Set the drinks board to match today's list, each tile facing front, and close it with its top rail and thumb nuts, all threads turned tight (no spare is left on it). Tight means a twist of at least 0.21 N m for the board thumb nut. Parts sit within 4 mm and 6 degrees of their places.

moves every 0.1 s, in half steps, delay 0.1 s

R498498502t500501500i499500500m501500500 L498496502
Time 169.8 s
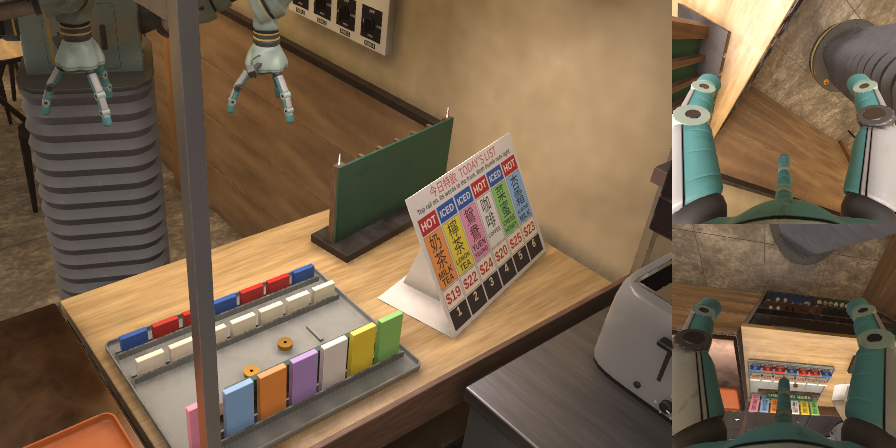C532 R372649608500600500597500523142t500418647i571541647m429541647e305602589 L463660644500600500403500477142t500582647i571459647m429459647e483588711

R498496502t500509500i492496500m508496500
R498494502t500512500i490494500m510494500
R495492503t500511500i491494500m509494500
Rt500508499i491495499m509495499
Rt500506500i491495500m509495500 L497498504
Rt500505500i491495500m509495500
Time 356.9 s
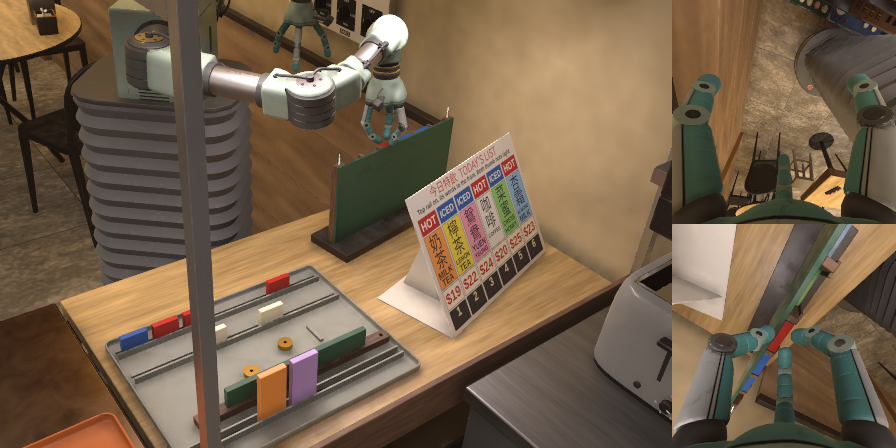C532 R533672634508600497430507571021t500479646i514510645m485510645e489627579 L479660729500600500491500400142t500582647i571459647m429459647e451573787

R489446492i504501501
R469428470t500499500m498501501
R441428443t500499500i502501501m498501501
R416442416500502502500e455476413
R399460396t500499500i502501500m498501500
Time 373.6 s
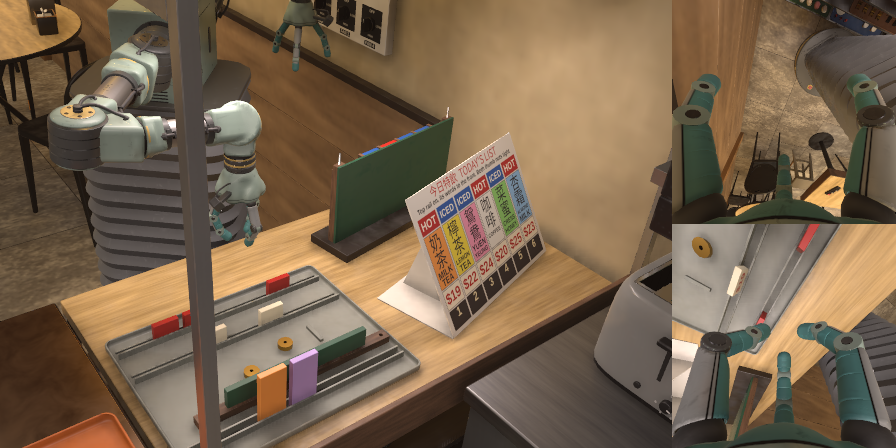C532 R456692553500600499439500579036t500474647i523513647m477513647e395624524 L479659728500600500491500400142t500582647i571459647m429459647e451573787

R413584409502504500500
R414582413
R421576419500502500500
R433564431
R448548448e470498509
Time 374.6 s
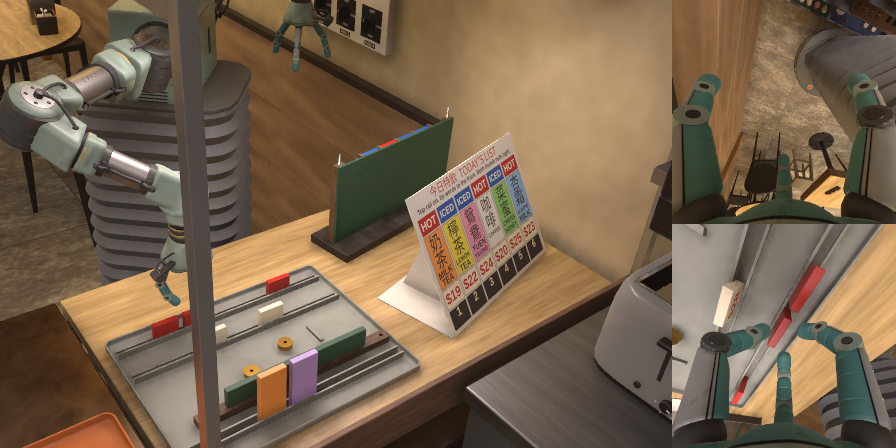C532 R435713531499600500441499581036t500474647i523513647m477513647e375619529 L479659728500600500491500400142t500582647i571459647m429459647e451573787

hold
hold
hold
R499496504
R501496506
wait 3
R498498502
hold
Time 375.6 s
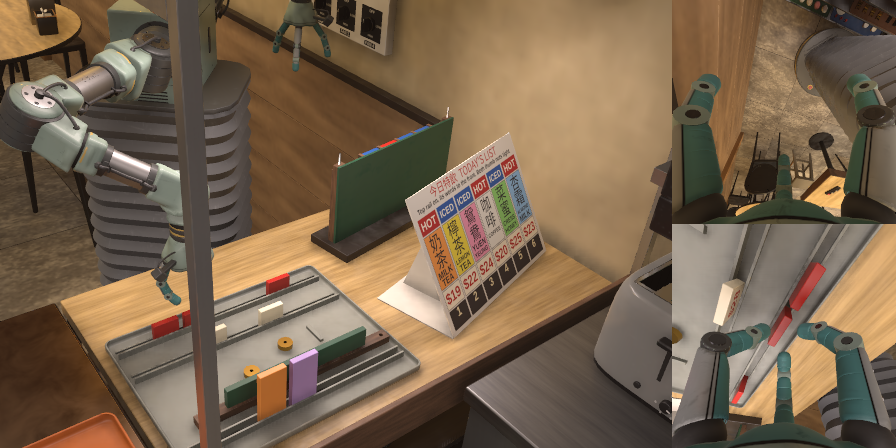C532 R435713532499600500441499581036t500474647i523513647m477513647e375619529 L479659728500600500491500400142t500582647i571459647m429459647e451573787

R498500502
R498510502
R498522502
R498532502
R498536502
R498536502
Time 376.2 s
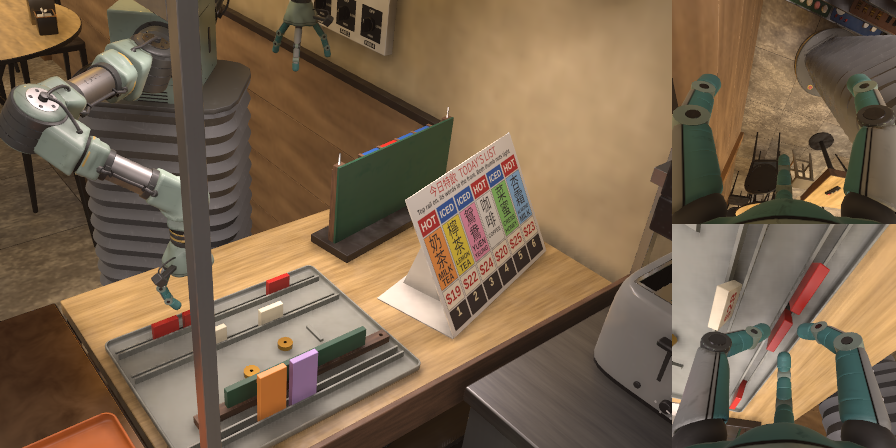C532 R435717531499600500441499581036t500474647i523513647m477513647e376619528 L479659728500600500491500400142t500582647i571459647m429459647e451573787

R498532502498498498500
R498522502
hold
R498502502500500500500
Rt500504500i496498500m504498500
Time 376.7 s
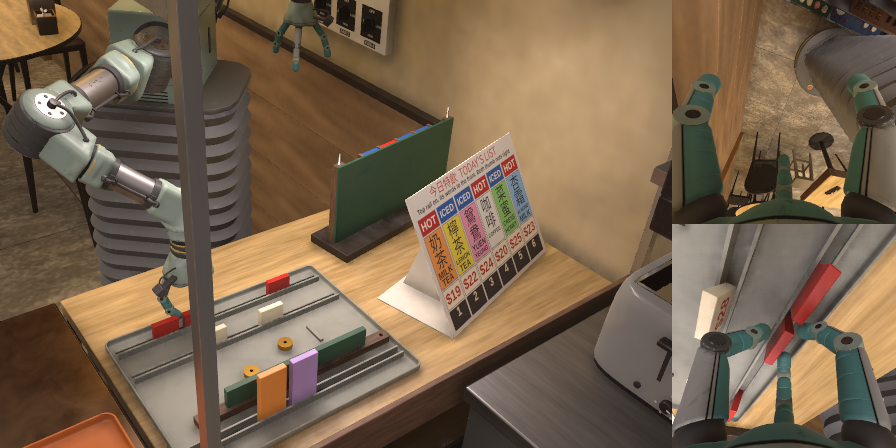C532 R435722531500600500441500581036t500474647i523513647m477513647e379621527 L479659728500600500491500400142t500582647i571459647m429459647e451573787

Rt500512500i490494500m510494500
Rt500512500i490494500m510494500
Rt500502499i497498499m503498499
Rt500504498i493496497m507496497
Rm505496497
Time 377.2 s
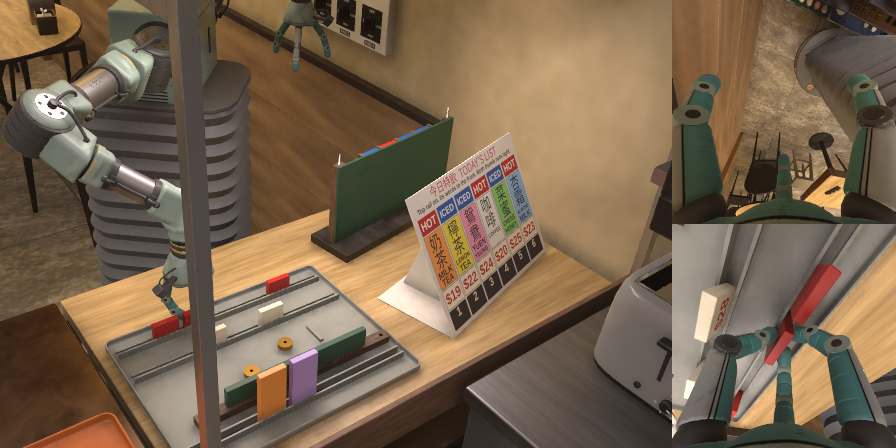C532 R435722531500600500441500581019t500482647i515509647m485509646e379621527 L479659728500600500491500400142t500582647i571459647m429459647e451573787

Rm505496497
Rt500505498m503497498
Ri499498499
Ri498498499
hold
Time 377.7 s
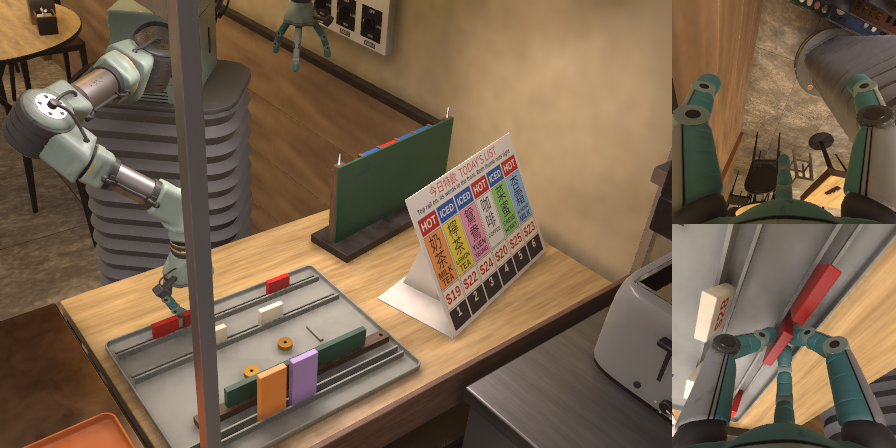C532 R435722531500600500441500581013t500483646i511508645m489507645e379621527 L479659728500600500491500400142t500582647i571459647m429459647e451573787

hold
R498472502
R501446504
R511416516
R525398533
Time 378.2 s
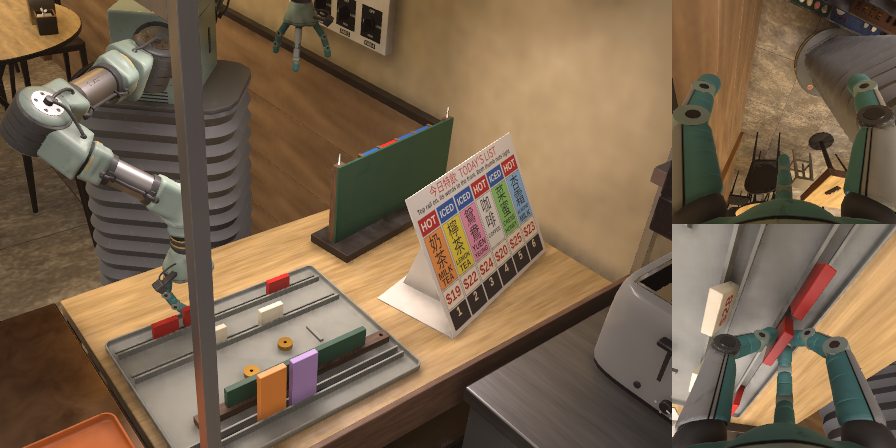C532 R435719531500600500441500581012t500483646i510508645m489507645e378620528 L479659728500600500491500400142t500582647i571459647m429459647e451573787

R545394557
R561396576500498498500e532506492
R575400589500496498500e554520483
R581402594499496496500e572526483
R581402594499494496500i499496499
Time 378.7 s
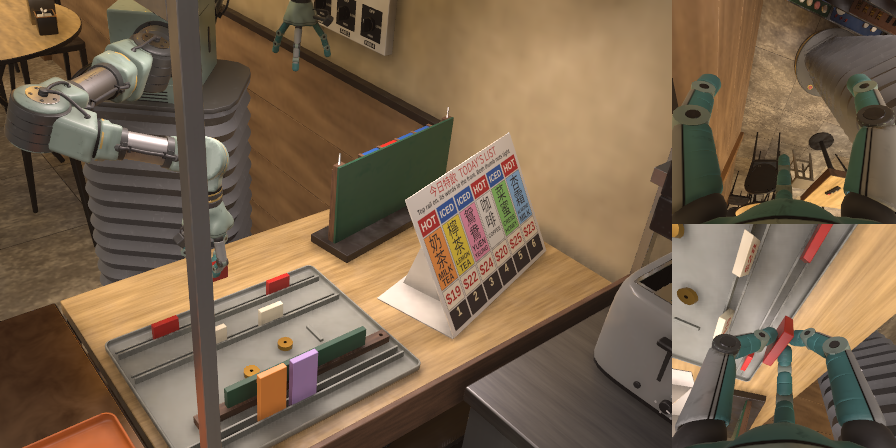C532 R446699543501600500440500580012t500483646i510508645m489507645e379619527 L479659728500600500491500400142t500582647i571459647m429459647e452573787

R580404596499494496500
R578404597501494496500
R580404598501494496500i498498499
R580404598501492494500e649526497
R582404596499492494500e659516507
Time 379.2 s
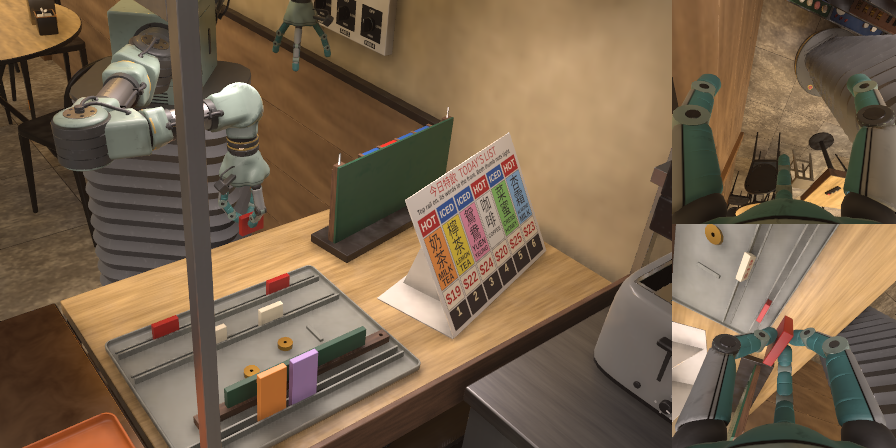C532 R462681561504600499437503578012t500483646i510507645m489508645e398625524 L479659728500600500491500400142t500582647i571459647m429459647e451573787

R582404596499492494500e663502519 Le506494499
R582404596499492494500e667492534
R580404598e665480544
R579406600499494496500e659466553
R581412602499494496500
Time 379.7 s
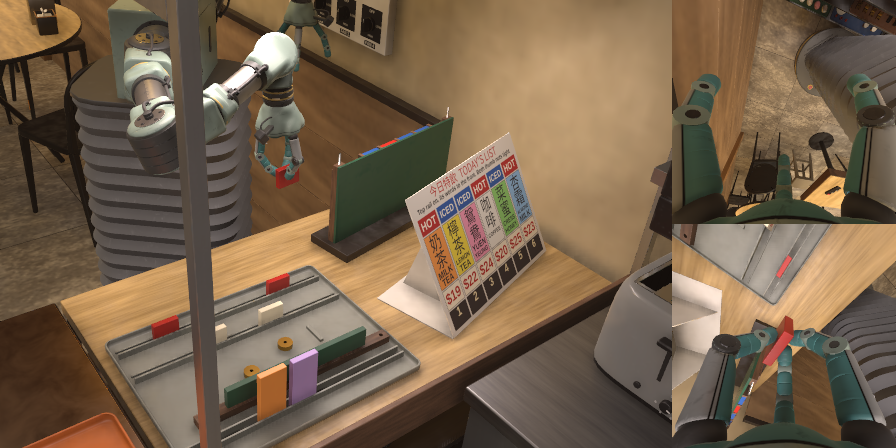C532 R479663578507600499434506574012t500483646i510508645m489507645e428626527 L479660728500600500491500400142t500582647i571459647m429459647e452572787

R585418603499492494500
R590430608
R594446611499494494500
R597472615
R593500612499496496500
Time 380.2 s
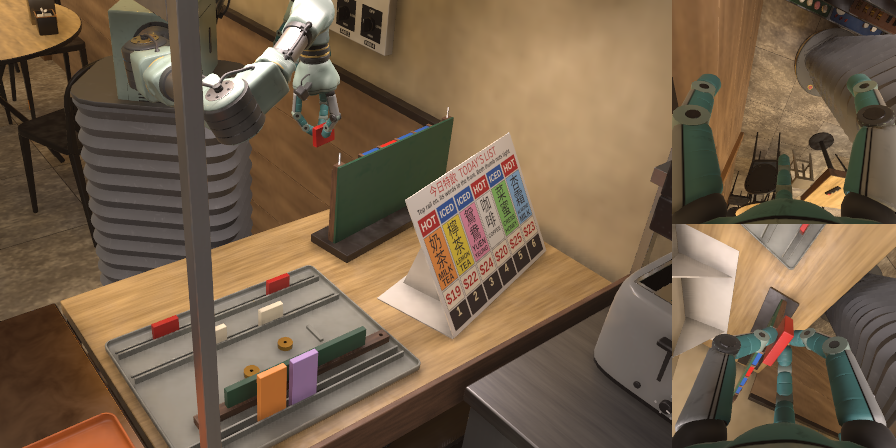C532 R496650598510599499431508572012t500483646i510508645m489507645e456617540 L479660729500600500491500400142t500582647i571459647m429459647e451573787

R580538596
R560570572
R537582543
R516576521
R505552507
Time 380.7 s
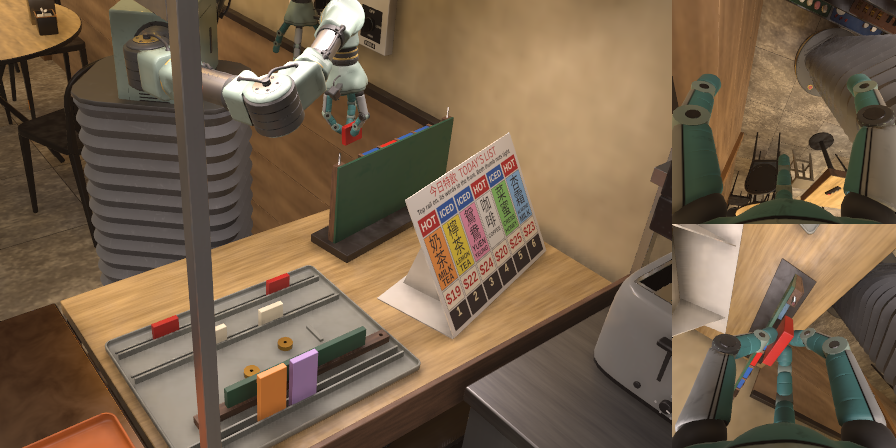C532 R510659614511599498430509571012t500483646i510508645m489507645e473620554 L479660729500600500491500400142t500582647i571459647m429459647e451573787

hold
hold
Ri499497499m502498499
hold
hold
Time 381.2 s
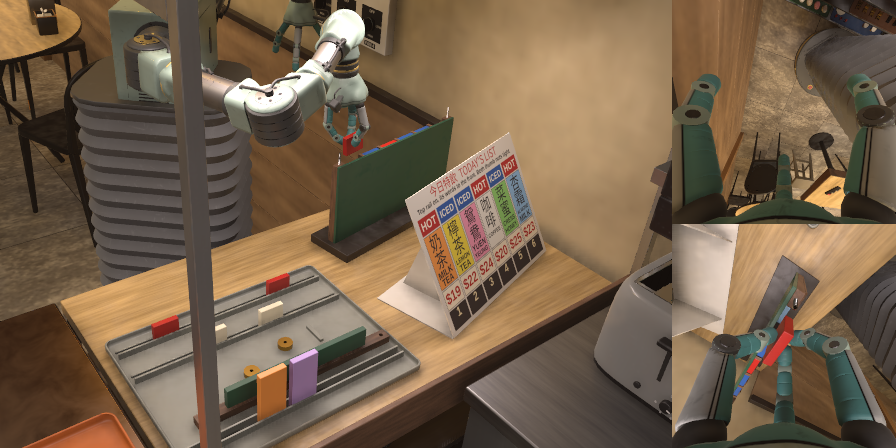C532 R511664614512599499430509571012t500483646i510508645m489508645e473625555 L479660729500600500491500400142t500582647i571459647m429459647e451573787

hold
hold
R496498497
hold
R496498497
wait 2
R494512497501500496500
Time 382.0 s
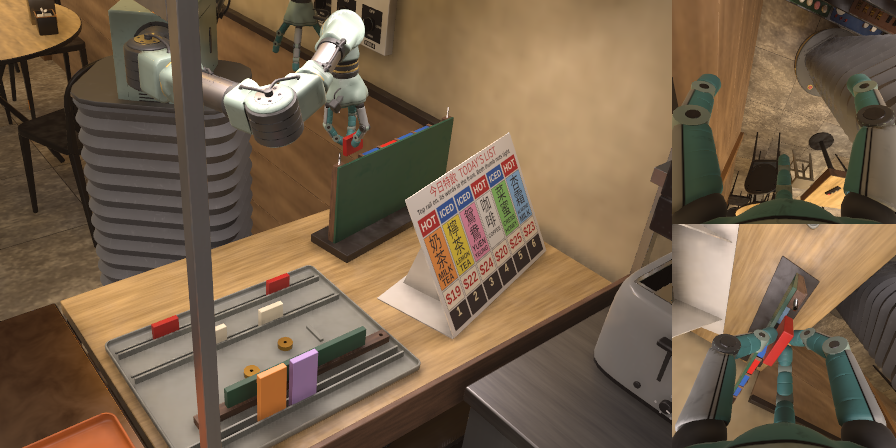C532 R511664614512599499430509571012t500483646i510508645m490508645e473625555 L479660729500600500491500400142t500582647i571459647m429459647e451573787

R492526497503500494500
R491528494
R491520492
R494508491
R496504491
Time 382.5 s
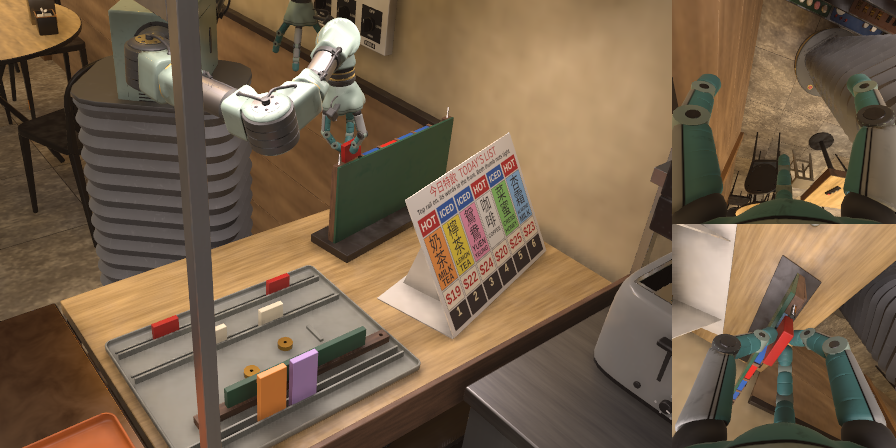C532 R510668613514599500430510571012t500483646i510508645m490508645e472628553 L479660729500600500491500400142t500582647i571459647m429459647e451573787

R499506494498500502500
R500510498495500503500
R504518501494500509500
R506522503494500511500
R504518503494500509500
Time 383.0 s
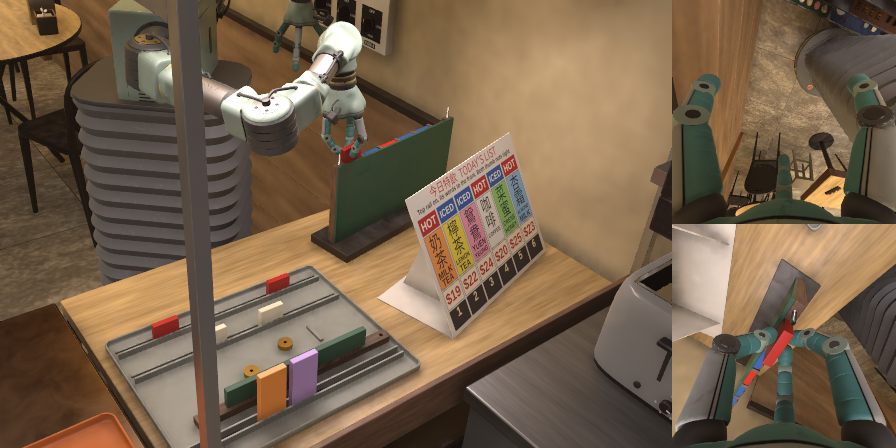C532 R510670612512599498430510570012t500483646i510508645m490508644e471629553 L479660729500600500491500400142t500582647i571459647m429459647e451573787

hold
hold
hold
hold
Rt500502499i499499499m501499499
Rt500499500i499500500m501500500
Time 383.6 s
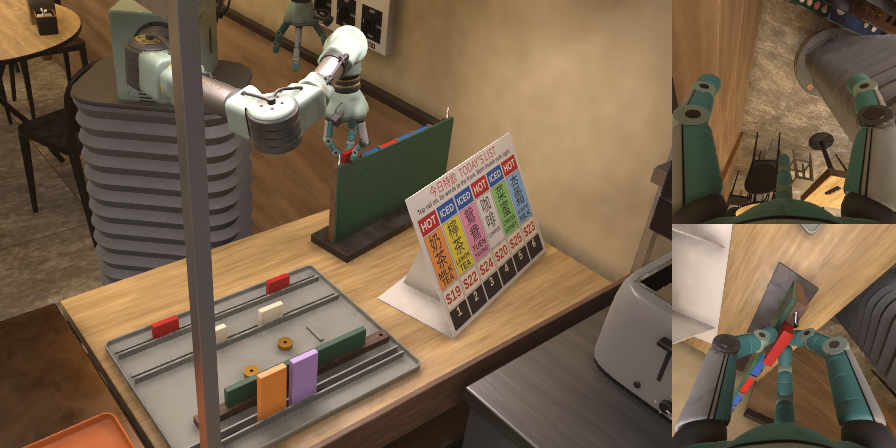C532 R511672613508600496429509570012t500483646i510508645m490508644e473629555 L479660729500600500491500400142t500582647i571459647m429459647e451573787

Rt500498500i501501500m499501500
Rt500497500i503501500m497501500
Rt500497500i504502500m496502500
hold
Ri505502501m495502501
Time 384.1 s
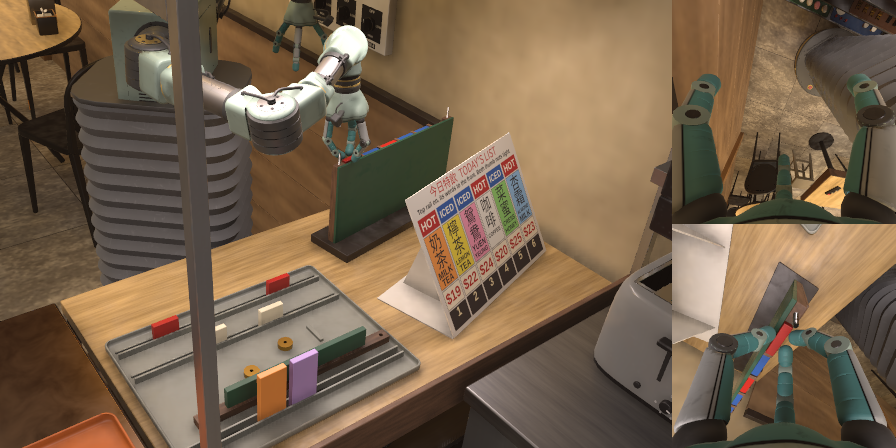C532 R511672613508600496429509570017t500480646i512509645m488509644e473629555 L479660729500600500491500400142t500582647i571459647m429459647e451573787

Ri505501501m495501502
R498484500t500495500i509503501m492503502
R498460500i507503501m493503501
R498434500
R498412500
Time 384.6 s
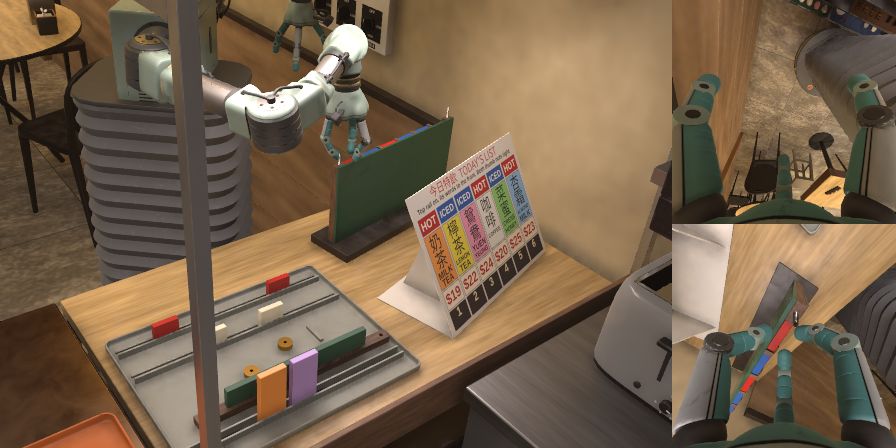C532 R511671613508600496429509570032t500475646i520512646m480512646e473628555 L479660729500600500491500400142t500582647i571459647m429459647e451573787

R496410499e506446511
R498420500
R496442499
R498464500
hold
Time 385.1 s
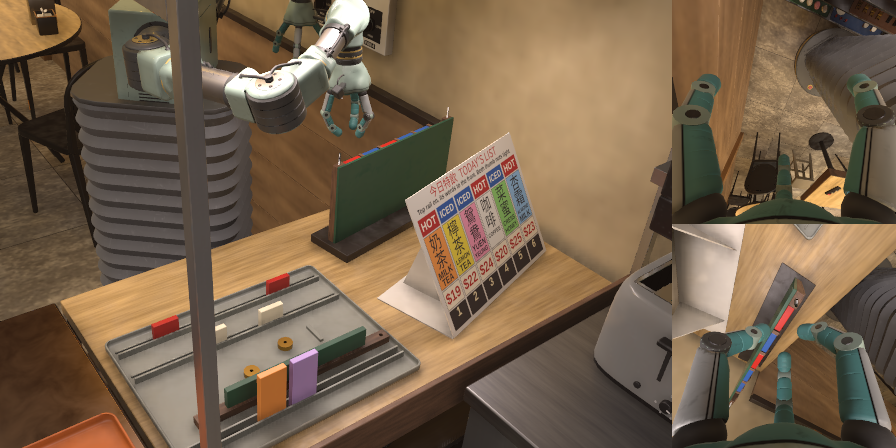C532 R511656613509600496429509570036t500474646i522513646m478513646e474618556 L479660729500600500491500400142t500582647i571459647m429459647e451573787

hold
hold
hold
B503503500
B512510499
B525521497
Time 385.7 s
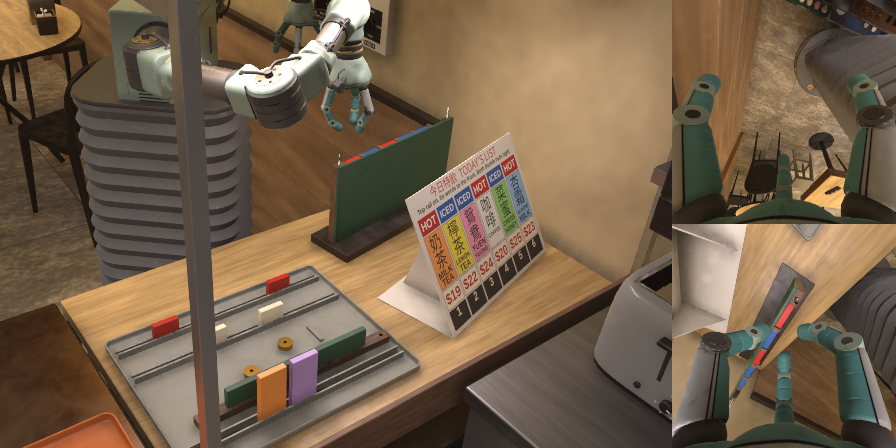C532 R511654613509600496429509570036t500474646i522513646m478513646e474617557 L479659729500600500491500400142t500582647i571459647m429459647e451573787

B536529496
B542534496
B542534496
B536531496
R485494493 B525522497
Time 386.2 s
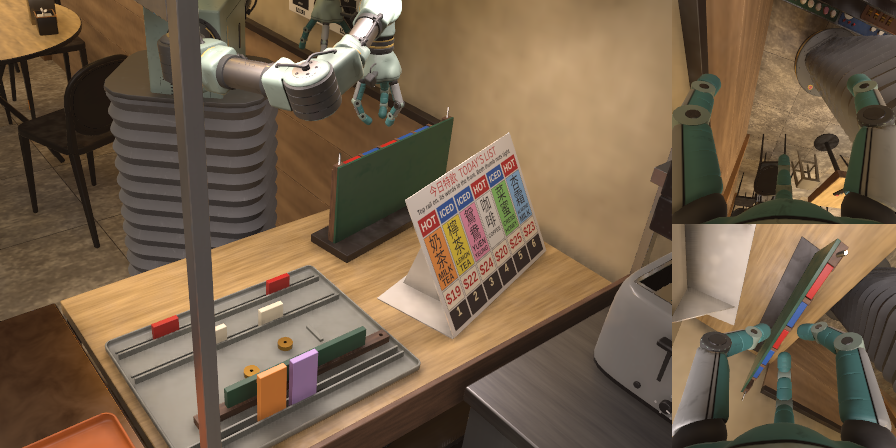C532 R528654623508600496430509571036t500474646i522513646m478513646e492617569 L497660739500600500490500400142t500582647i571459647m429459647e472573799

B512510499
hold
hold
hold
hold
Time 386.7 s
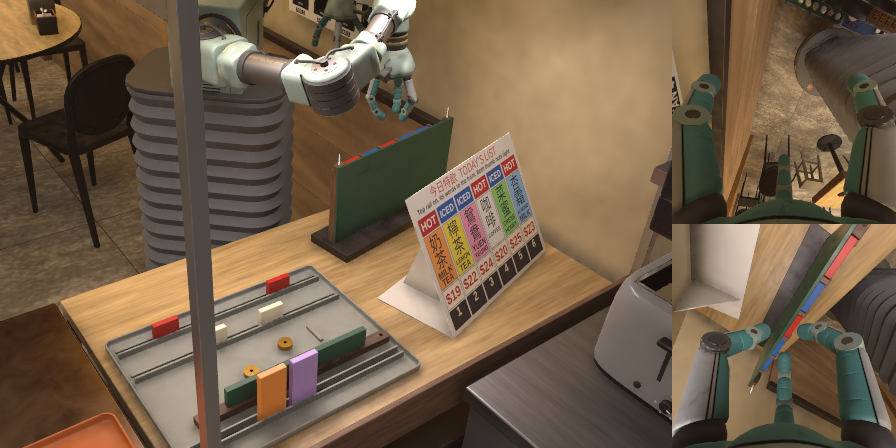C532 R534654628509600496431509572036t500474646i522513646m478513646e497617572 L505659744500600500489500401142t500582647i571459647m429459647e479572804

hold
hold
hold
hold
hold
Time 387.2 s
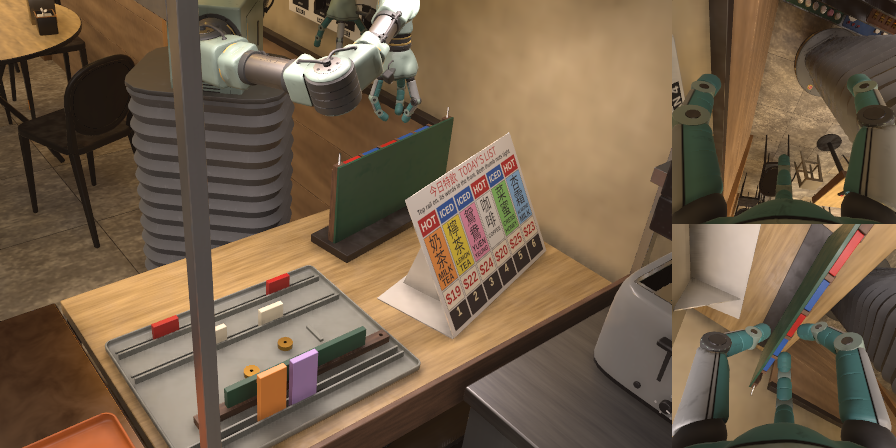C532 R537654629508600495431509571036t500474646i522513646m478513646e498617573 L507660746499600500490500401142t500582647i571459647m429459647e479573804

hold
hold
hold
hold
R482498476
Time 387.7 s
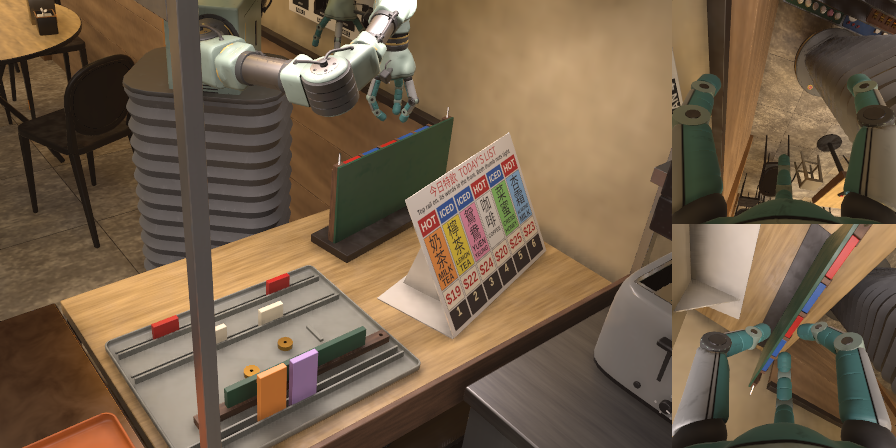C532 R536654628508600496431509572036t500474646i522513646m478513646e498617573 L506660745500600500490500401142t500582647i571459647m429459647e479573804

R463500448
R440506416
R428516395
R420530382502502502500
R419540377502504502500
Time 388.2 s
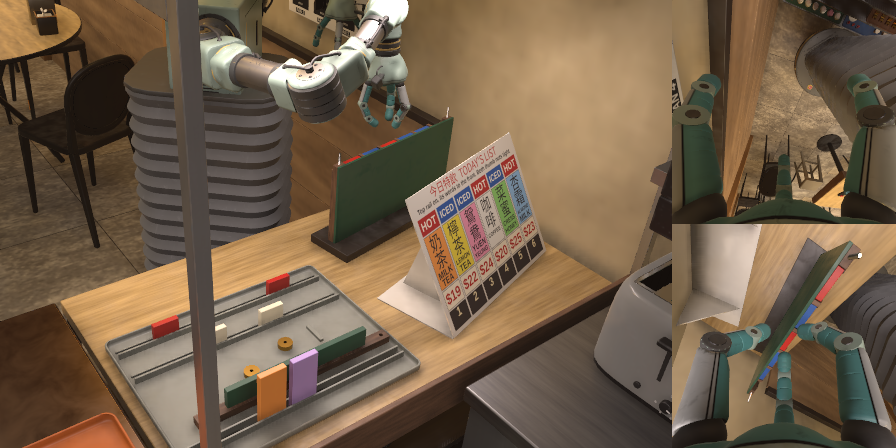C532 R529655619509600496431509571036t500474646i522513646m478513646e490618564 L506660745500600500490500401142t500582647i571459647m429459647e479573804

R418550379501506504500
R419560384501506504500
R421566386501506504500
R423572388501506504500
R422576390501508504500
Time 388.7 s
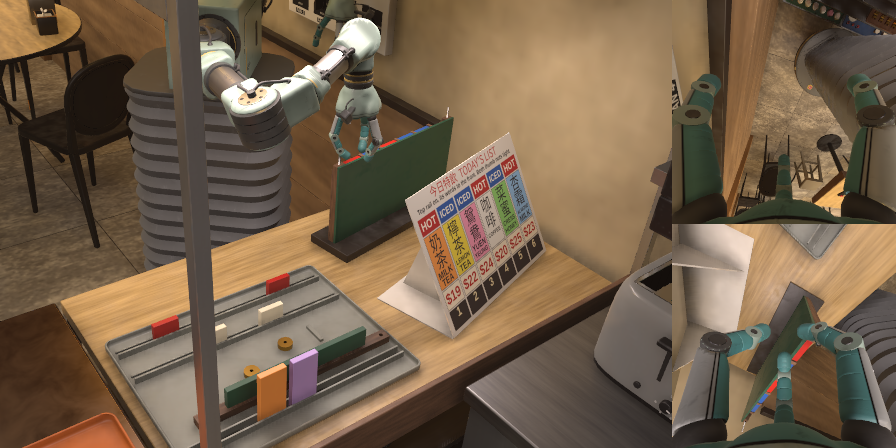C532 R514665596507600497433507574036t500474646i522513646m478513646e465625548 L506660745500600500490500401142t500582647i571459647m429459647e479573804

R424578391501508504500
R424580393501508504500
R426580393501508504500
R426580393501508504500
R426580391501508504500
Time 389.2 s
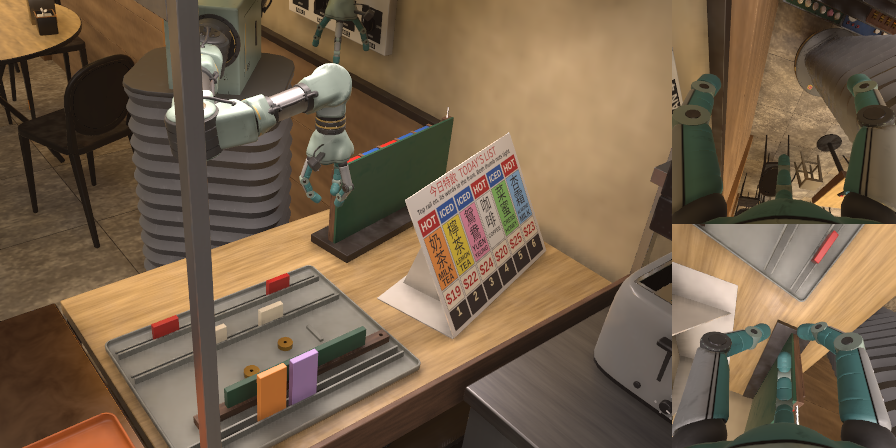C532 R500681576504600498436504577036t500474646i522513646m478513646e437628542 L506659745500600500490500401142t500582647i571459647m429459647e479573804

R424580393
R424580391502506502500
R426580393502506502500
R426580393502506502500
R429578398
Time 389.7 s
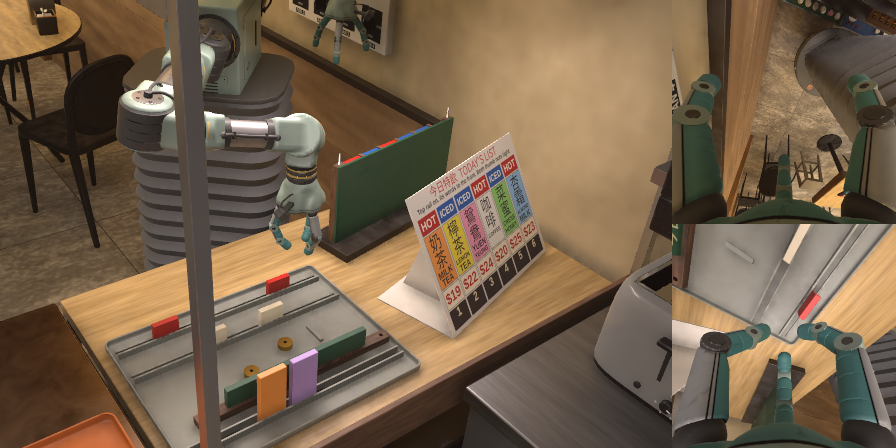C532 R486697555501600500440501580036t500474646i522513646m478513646e417624542 L506659745500600500490500401142t500582647i571459647m429459647e479573804

R432572404
R443560421
R456544439
R472528462
hold
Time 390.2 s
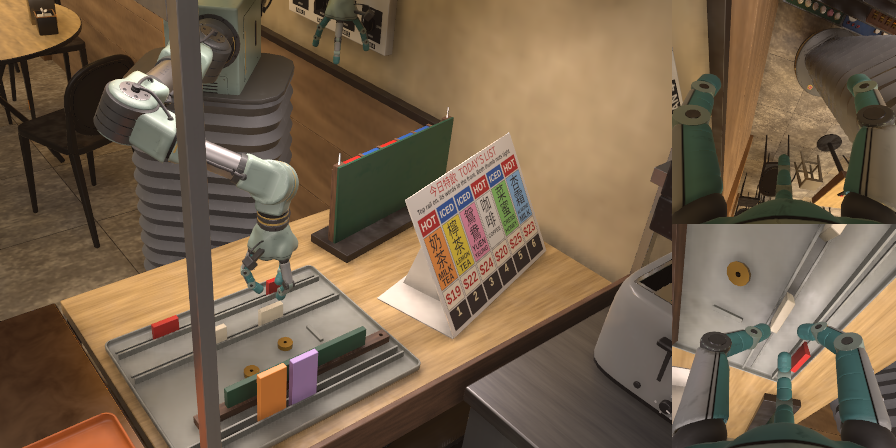C532 R474711538500600501441499581036t500474646i522513646m478513646e410621543 L506659745500600500490500401142t500582647i571459647m429459647e479573804

hold
R496498499
hold
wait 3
R499496506
hold
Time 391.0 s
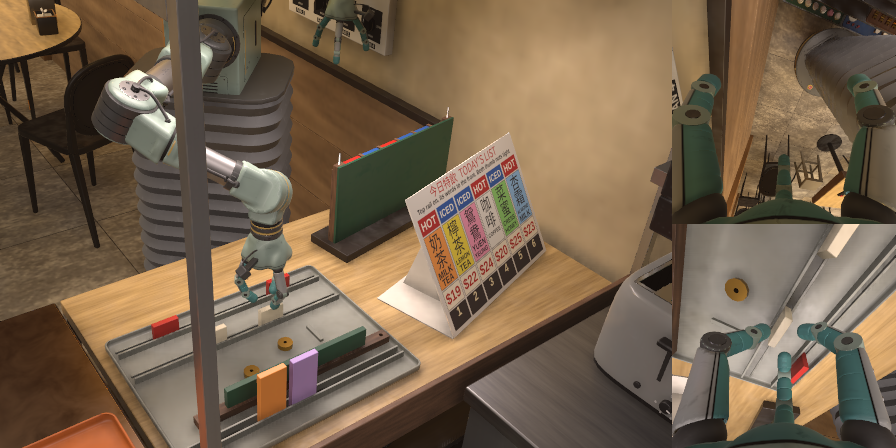C532 R472712535500600500441500581036t500474646i522513646m478513646e410621543 L506659745500600500490500401142t500582647i571459647m429459647e479573804

hold
hold
hold
R498508502
R498522502
R497532504
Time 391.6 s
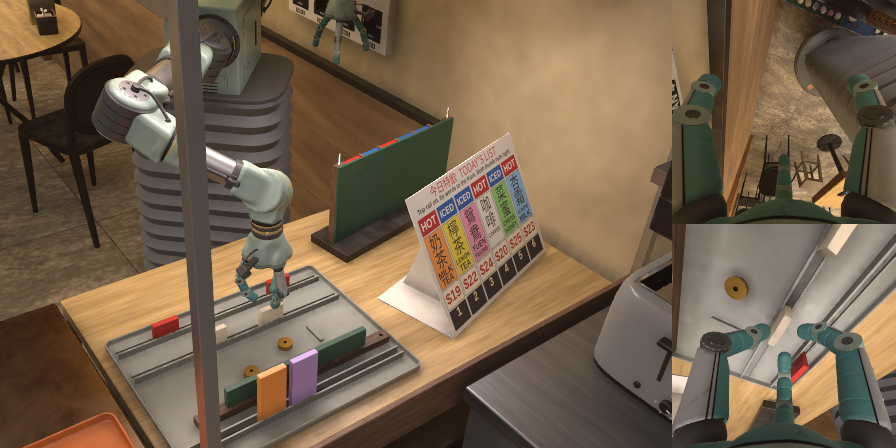C532 R472713535500600500441500581036t500474646i522513646m478513646e410621543 L506659745500600500490500401142t500582647i571459647m429459647e479573804

R499536504
R497536504
R499532504
R498522502
hold
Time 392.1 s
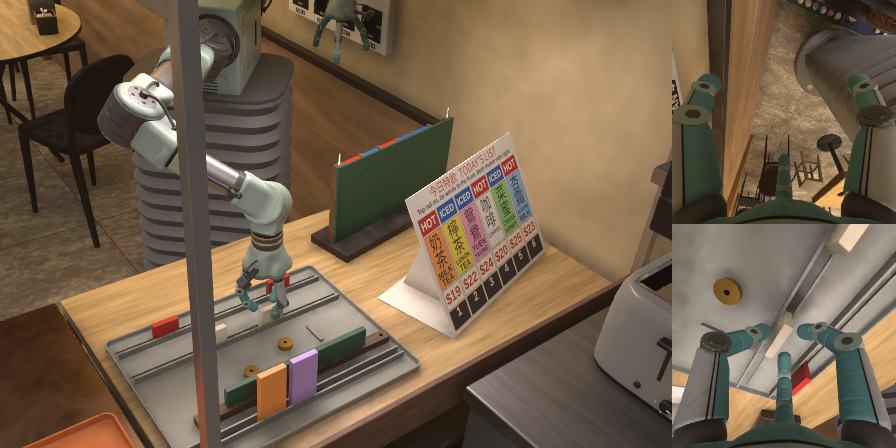C532 R472719536500600500441500581036t500474646i522513646m478513646e413623543 L506659745500600500490500401142t500582647i571459647m429459647e479573804

hold
Rt500504500i497498500m502498500
Rt500511500i490494500m509494500
Rt500511500
Ri494496500m507496500
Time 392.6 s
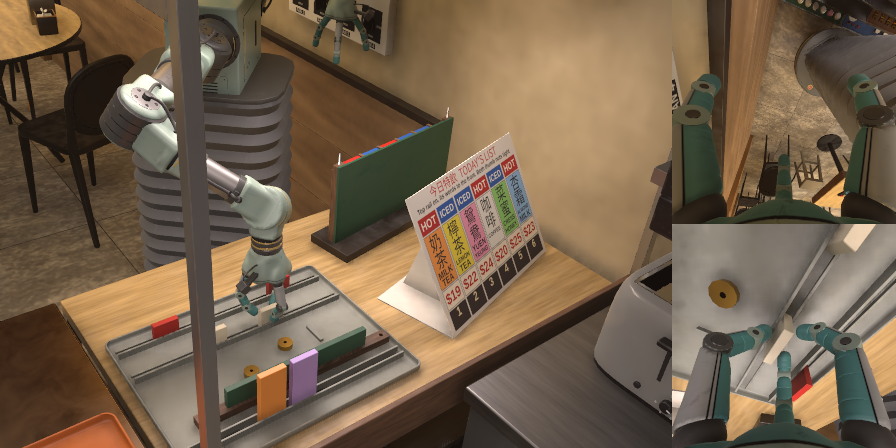C532 R472721536500600500441500581030t500478646i520512647m480512646e414623543 L506659745500600500490500401142t500582647i571459647m429459647e479573804

Rt500503499i496497498m504498498
Rt500504497i495497496m504497497
Rt500506497i493496496m506496497
Ri495496498m504497498
Ri498496499m503497499
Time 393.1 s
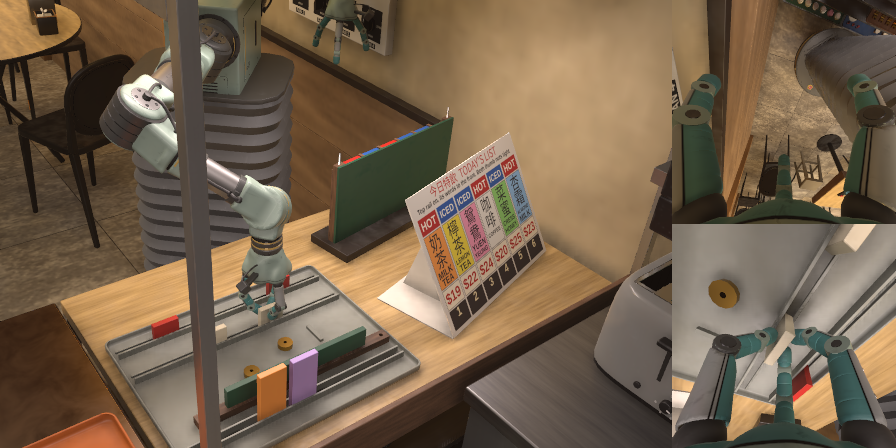C532 R472721536500600500441500581015t500483646i512508645m487508645e414623543 L506659745500600500490500401142t500582647i571459647m429459647e479573804

Ri499496500
hold
hold
R500472502i497497498m502497499e492502501
R501446506e477496504
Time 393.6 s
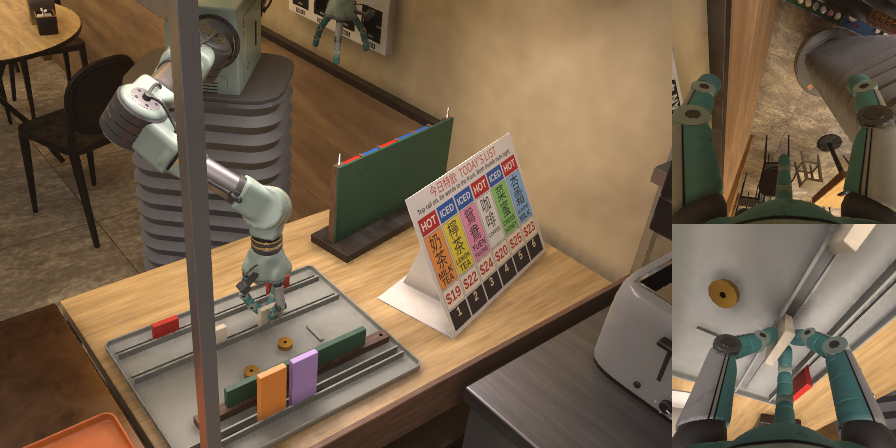C532 R472721536500600500441500581013t500484646i511508646m489508645e414623543 L506659745500600500490500401142t500582647i571459647m429459647e479573804

R511418520
R521404538
R541406566500498500500
R557412590
R568420606500498500500
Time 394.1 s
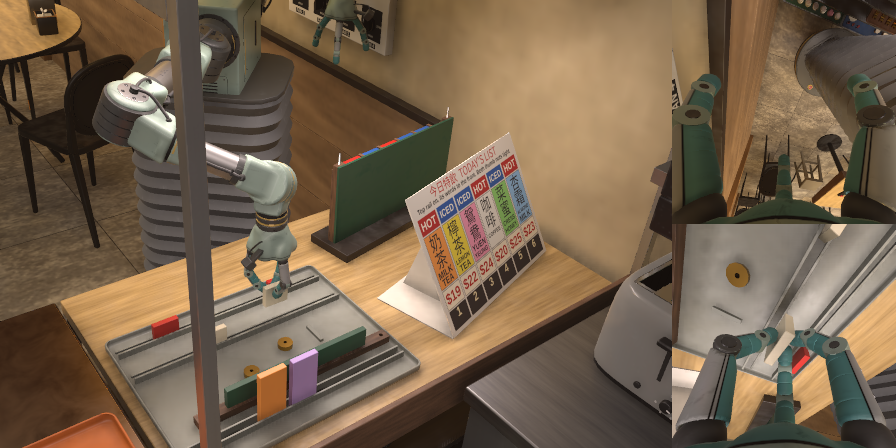C532 R475708540500600500441500581012t500484646i510508645m489508645e410622543 L506659745500600500490500401142t500582647i571459647m429459647e479573804

R573424613500498498500
R575426615500496498500
R573428615500496498500
R572428617499494496500i499496499
R572428617
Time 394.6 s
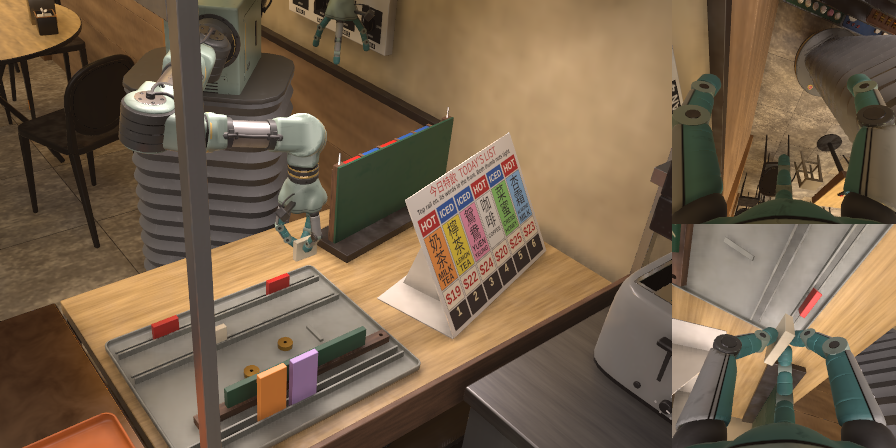C532 R489694560501600500439501579012t500484646i510508645m489508645e421625542 L506660745500600500490500401142t500582647i571459647m429459647e479573804

R574426617499494496500
R575426615501494496500
R575426615501494496500e642508524
R573426615501494496500
R572426617499494496500
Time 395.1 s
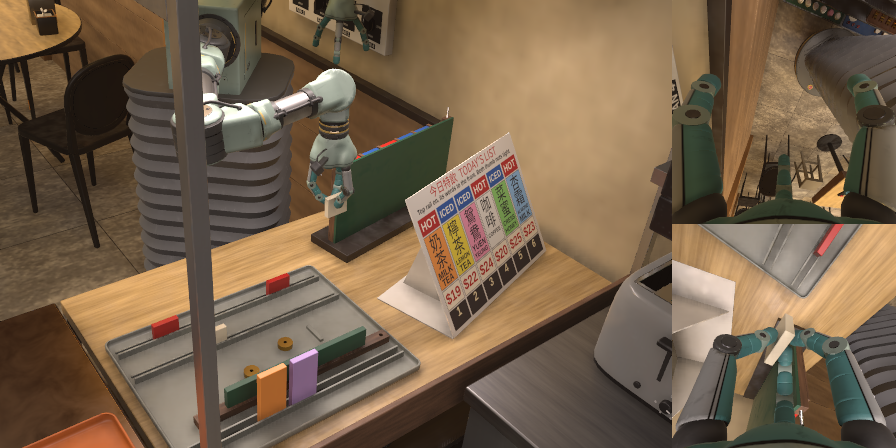C532 R504681582504600499436503577012t500484646i510508645m489508645e445630543 L506660745500600500490500401142t500582647i571459647m429459647e479573804

R572426617499494496500
R574430617499494496500
R574434617501494496500
R576440619501494494500
R577446622499494494500
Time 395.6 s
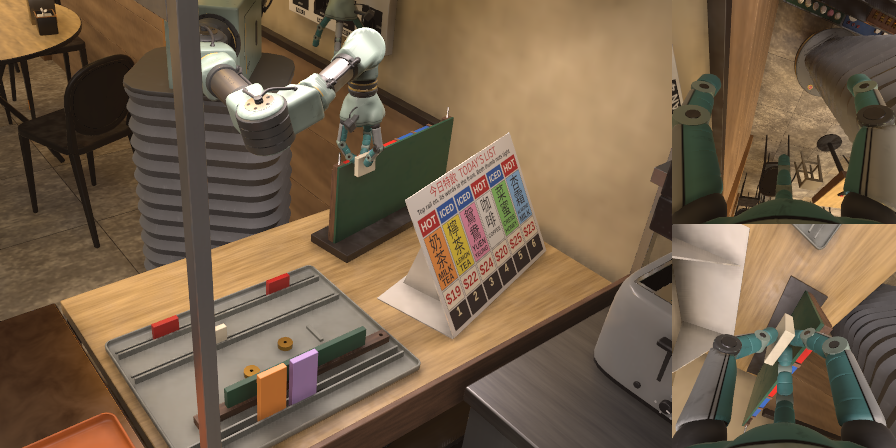C532 R519668603506600499434505575012t500484646i510508645m489508645e472627552 L506660745500600500490500401142t500582647i571459647m429459647e479573804

R579454624
R579464626499494496500
R581474626
R582484629501494496500
R582494629501496496500
